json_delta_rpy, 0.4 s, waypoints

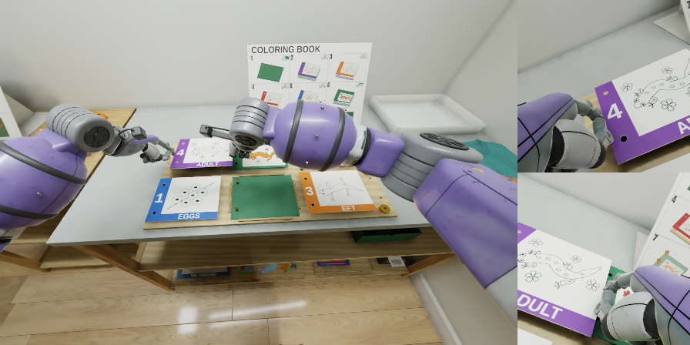R 558 37 58, -9 21 -97, 99 -9 -11, 0, tips 33 78 95, 29 110 121, 5 40 64, -10 38 59. L 557 244 58, -10 -21 -97, -99 -8 12, 0, tips 33 -78 95, 29 -109 121, 5 -40 64, -10 -38 59. Base. Head -3 49. Camera 179 -4 458, 65 -4 -76, -6 -100 0

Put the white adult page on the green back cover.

{"right": {"position": {"x": -57.1, "y": -65.8, "z": 0.1}, "rotation": {"roll": 0.1, "pitch": 0.2, "yaw": 0.6}, "thumb": {"thumb_x": 0.1, "thumb_y": 0.1, "thumb_z": -0.2}, "index": {"index_x": 2.0, "index_y": -2.0, "index_z": 0.4}, "middle": {"middle_x": 0.0, "middle_y": 0.0, "middle_z": -0.1}, "ring": {"ring_x": 0.0, "ring_y": 0.0, "ring_z": -0.1}}, "left": {"position": {"x": -57.0, "y": -69.6, "z": 1.3}, "rotation": {"roll": -0.1, "pitch": 0.0, "yaw": -0.4}, "thumb": {"thumb_x": -0.1, "thumb_y": -0.1, "thumb_z": 0.0}, "index": {"index_x": 2.6, "index_y": 0.0, "index_z": 0.1}, "middle": {"middle_x": 0.0, "middle_y": 0.5, "middle_z": 0.2}, "ring": {"ring_x": 0.0, "ring_y": 0.0, "ring_z": -0.1}}, "base": {"forward": -0.4, "left": 0.2, "turn_left": 0.0}, "head": {"pan": -0.1, "tilt": 0.0}}
